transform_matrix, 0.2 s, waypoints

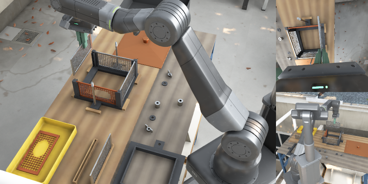R 298 -606 1063, 0 1 -100, 61 -79 0, 3. Camera 689 357 1894, -37 -57 -73, -83 55 -1
matrix: 0.793 0.609 0.000 0.298 0.609 -0.793 0.006 -0.606 0.004 -0.004 -1.000 1.063; gripper: 0.003

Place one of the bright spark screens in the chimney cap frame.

matrix: 0.793 0.609 -0.001 0.289 0.609 -0.793 0.001 -0.624 0.000 -0.001 -1.000 1.044; gripper: 0.000
